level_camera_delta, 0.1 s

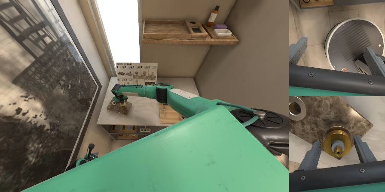R -200 801 480, 1 100 0, 88 -1 48, 64. L -271 792 58, 25 92 30, 93 -15 -33, 110. Base. Head -23 54. Camera 1622, 0 81 58, 100 0 0

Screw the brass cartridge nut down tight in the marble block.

R500500500500499500474 L500500500500500500500 B500500500 E501500
